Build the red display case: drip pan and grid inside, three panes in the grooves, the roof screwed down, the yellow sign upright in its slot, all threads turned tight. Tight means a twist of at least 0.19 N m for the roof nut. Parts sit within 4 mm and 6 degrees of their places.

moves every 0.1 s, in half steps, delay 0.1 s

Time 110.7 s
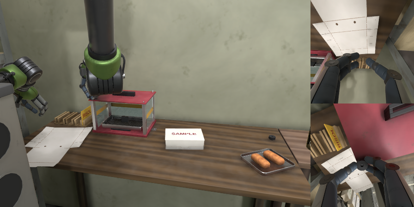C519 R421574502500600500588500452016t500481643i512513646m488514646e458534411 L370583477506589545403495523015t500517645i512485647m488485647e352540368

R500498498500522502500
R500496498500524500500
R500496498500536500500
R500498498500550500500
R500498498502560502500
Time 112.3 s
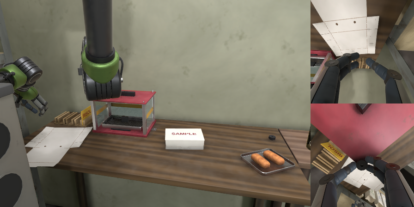C519 R421574502500600500565500424020t500479644i512516647m488515647e457536407 L370583477506589545403495523015t500517645i512485647m488485647e352540368

R500498498500382500500
R500498498500372502500m500502499
R502498502500376502500t500500502i500501500m500496500
R500498500500412502500
R500498500500454502500
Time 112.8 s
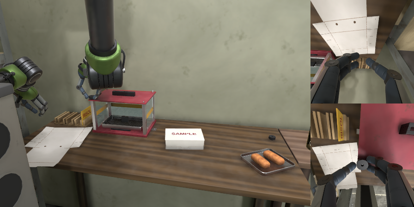C519 R421574502501600500600499502023t500477644i512518646m488516646e458530417 L369583477506589545403495523015t500517645i512485647m488485647e352540368

Rt500503501m500502500
Rt500504501
Rt500504500i500501500
Rt500505500
Rt500506498i500496499m500494498
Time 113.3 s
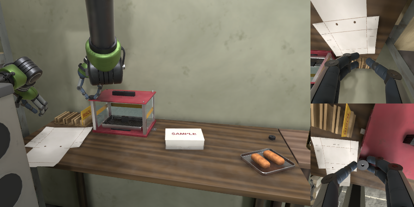C519 R421574502500600500599500514021t500480646i512519646m488518647e458528420 L369583477506589545403495523015t500517645i512485647m488485647e352540368

R502498498500504500500t500515494i500488496m500487495
R504498497500522500500t500521490i500483494m500481493
R502498498500542500500t500523489i500482493m500480492
R502498498500556500500t500524488m500479491
R502498498500562500500t500526486i500481492m500477490
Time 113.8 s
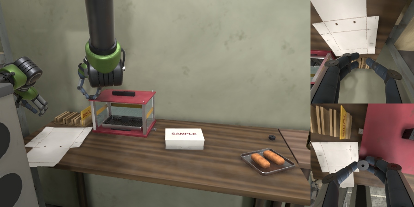C519 R421574502500600500600500494016t500483645i512516646m488516646e458530418 L369583477506589545403495523015t500517645i512485647m488485647e352540368

R504498497500564500500t500529483i500478490m500474488
R504496497502562500500t500530483i500477490
R504496497502550500500
R504496497502536502500
R502498498500496500500
